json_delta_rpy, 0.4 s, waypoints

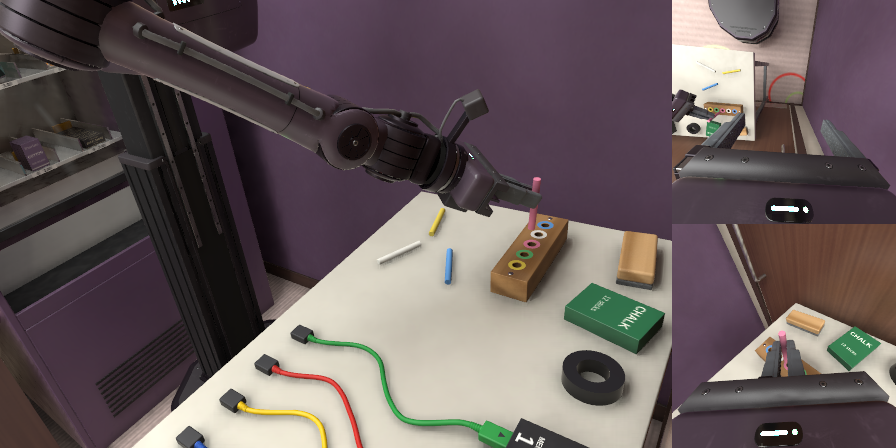R 631 61 117, 57 64 -52, 71 -70 -8, 8. L 493 348 391, 0 0 -100, 0 100 0, 110. Camera 839 -546 466, -59 64 -50, 78 60 -15

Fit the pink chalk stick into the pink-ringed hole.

{"right": {"position": {"x": -1.3, "y": 0.3, "z": -11.9}, "rotation": {"roll": -2.6, "pitch": -3.9, "yaw": 4.6}, "grip": 0.00}, "left": {"position": {"x": -0.1, "y": -0.2, "z": -0.3}, "rotation": {"roll": 0.0, "pitch": -0.1, "yaw": 0.0}}}
